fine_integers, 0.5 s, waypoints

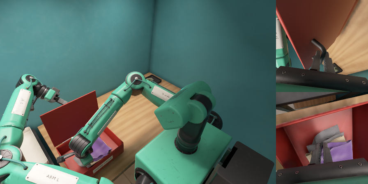R 432 244 53, 28 -5 -96, 96 -4 28, 8. L 615 189 268, -48 -58 -66, 81 0 -59, 10. Base. Camera -63 374 841, 56 -56 -61, -69 -72 3
43188,24445,5293,20977,20004,2458,754,61515,18894,26750,-18011,-22189,12984,992,0,0,0

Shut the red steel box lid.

41826,24693,7228,21188,20007,2506,2159,61481,18822,26581,-17987,-22226,12951,856,0,-2,-1
